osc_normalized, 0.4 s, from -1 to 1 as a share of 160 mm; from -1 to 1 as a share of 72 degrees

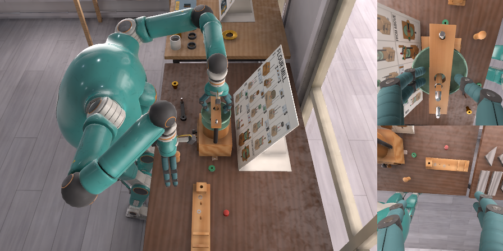R 296 -392 340, 0 1 -100, 13 -99 -1, 126, tips 0 -75 146, 12 74 146, -12 74 146. L 443 -62 222, 1 -1 -100, -100 -2 -1, 55, tips 0 37 145, 12 -36 147, -12 -36 146. Base. Camera 413 -934 1221, -6 62 -79, 100 5 -3

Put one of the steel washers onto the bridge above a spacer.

[0.107, -0.012, -0.188, 0.000, 0.000, -0.111, -0.67, 0.000, 0.077, -0.005, 0.000, -0.084, 0.001, 0.000, -0.086, 0.001, 0.009, 0.025, 0.261, 0.000, 0.000, 0.000, 0.12, 0.000, 0.000, 0.000, 0.000, 0.000, 0.000, 0.000, 0.000, 0.000, 0.000, 0.000, 0.000]
